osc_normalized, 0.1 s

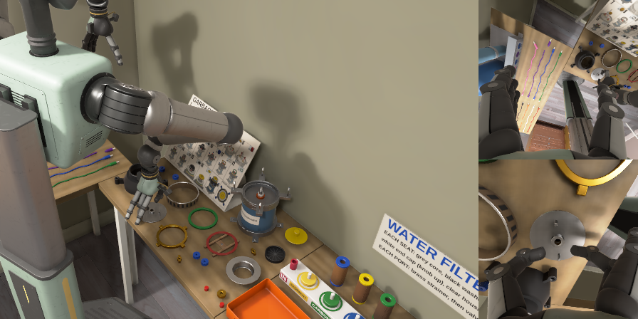R 309 -94 36, 0 1 -100, -100 2 0, 36, tips 0 -28 129, 23 102 129, 0 26 131, -23 102 129. L 477 237 472, 0 -1 -100, 0 -100 1, 126, tips 0 76 145, 23 -74 147, 0 -74 147, -23 -74 147. Base. Camera -635 -915 1201, 71 36 -60, 50 -86 7

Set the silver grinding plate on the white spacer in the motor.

[-0.001, 0.000, -0.036, 0.000, 0.000, 0.000, 0.42, 0.000, 0.000, 0.000, 0.000, 0.000, 0.000, 0.000, 0.000, 0.000, 0.000, 0.000, 0.000, 0.000, 0.000, 0.000, 0.000, 0.000, 0.000, -1.00, 0.000, 0.000, 0.000, 0.000, 0.000, 0.000, 0.000, 0.000, 0.000, 0.000, 0.000, 0.000, 0.000, 0.000, 0.000]
